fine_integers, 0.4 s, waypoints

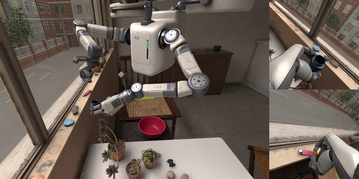R 374 -198 287, 2 -1 -100, 6 -100 1, 2, tips 18 34 106, 18 58 107, 6 44 67, -10 41 60, -22 41 55. L 452 7 238, 25 -85 -47, -96 -28 -1, 40, tips 14 -18 124, 24 -73 125, 7 -74 125, -10 -43 56, -22 -42 51. Camera 736 543 618, -65 -62 -45, -68 73 -3
37422,-19831,28652,31324,969,364,246,1761,3356,10595,1832,5839,10748,628,4364,6748,-1037,4133,5980,-2175,4067,5458,45177,670,23798,18142,-13657,10911,4004,1441,-1839,12428,2407,-7258,12537,693,-7428,12528,-1006,-4317,5552,-2186,-4190,5090

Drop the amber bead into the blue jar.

40465,-11985,29420,31068,4267,248,16,1759,3466,10503,1834,5560,10623,621,4364,6782,-1055,4152,5940,-2098,4015,5491,43001,-341,23564,17256,-14419,10381,2552,1741,-4340,11828,2277,-6038,12313,652,-6208,12132,-1020,-4348,5532,-2146,-4189,5087
